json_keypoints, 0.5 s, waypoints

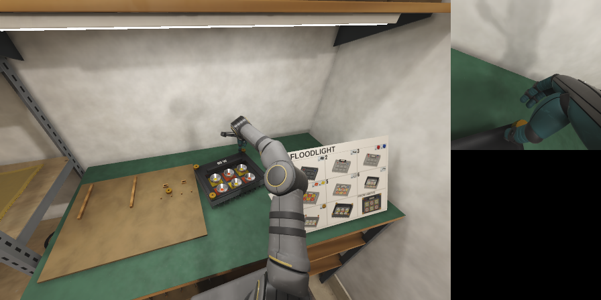R 667 -169 79, 0 0 -100, 78 -62 0, 44, tips 13 8 105, 18 65 106, 3 66 105. Base. Camera 21 132 619, 75 -24 -62, -31 -95 0
{"arm": {"points": [667.1, -168.8, 199.1, 642.2, -148.5, 79.1, 692.6, -188.7, 79.2], "thumb": [12.6, 8.5, 104.8], "index": [17.9, 65.2, 105.6], "middle": [3.5, 65.7, 105.0]}, "base": [0.0, 0.0, 0.000]}

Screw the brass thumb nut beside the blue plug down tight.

{"arm": {"points": [672.1, -191.5, 198.1, 650.5, -173.9, 78.1, 694.3, -208.8, 78.2], "thumb": [11.8, 17.1, 103.5], "index": [17.9, 65.8, 105.5], "middle": [3.5, 65.8, 104.9]}}
